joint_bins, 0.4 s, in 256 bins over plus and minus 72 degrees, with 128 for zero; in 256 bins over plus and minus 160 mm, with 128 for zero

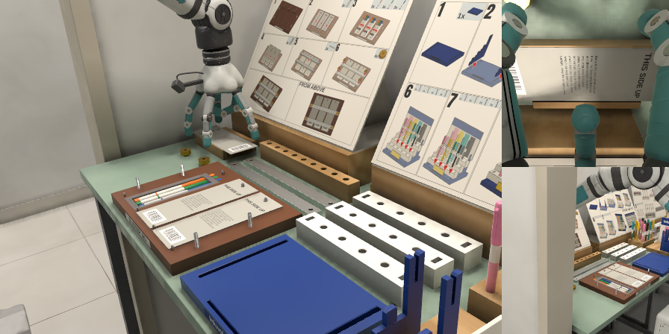R joints -12 42 81 0 56 -24, 675 129 47, 1 0 -100, 81 59 1, 116, tips 0 -90 146, 80 -26 147, 52 71 147, 12 -17 93, -85 -27 147. Torso joints 571. Base. Camera 205 -822 392, 45 81 -39, 85 -52 -9

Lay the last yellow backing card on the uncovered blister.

128 132 126 128 127 128 187 128 128 128 128 128 128 128 128 128 128 128 128 128 128 128 128 128 128 128
